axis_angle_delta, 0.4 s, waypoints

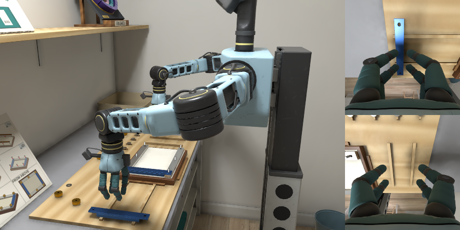R 422 -273 941, 0 0 -100, 0 -100 0, 64, tips 19 -40 131, 19 40 131, -19 40 131, -19 -40 131. L 395 357 916, 0 -1 -100, -1 -100 1, 15, tips 19 16 132, 19 -16 131, -19 -15 131, -19 16 131. Base. Camera 56 1143 1403, 20 -94 -29, -98 -21 0

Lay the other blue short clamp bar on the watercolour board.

right position: 0.0 0.0 0.0; gripper: 6.4; thumb: 0.0 0.1 0.0; index: 0.0 0.0 0.0; middle: 0.0 0.1 0.0; ring: 0.0 -0.1 0.0
left position: 0.1 0.9 -2.9; rotation: 0.98 -0.21 -0.04 0.5; thumb: 0.0 0.0 -0.1; index: 0.0 0.0 0.0; middle: 0.0 0.0 0.0; ring: 0.0 0.0 0.0
base: 0.0 0.0 0.0
